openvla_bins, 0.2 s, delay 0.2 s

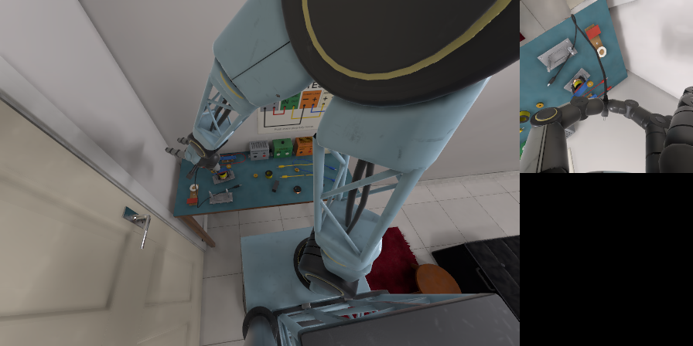R -243 -44 746, -37 18 91, -81 -54 -22, 4, tips 0 -16 157, 30 125 156, 0 12 159, -30 116 164. Camera 1667, 0 -56 -83

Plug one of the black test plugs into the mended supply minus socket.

145 107 151 138 130 115 0 128 128 128 128 128 128 128 128 128 128 128 128
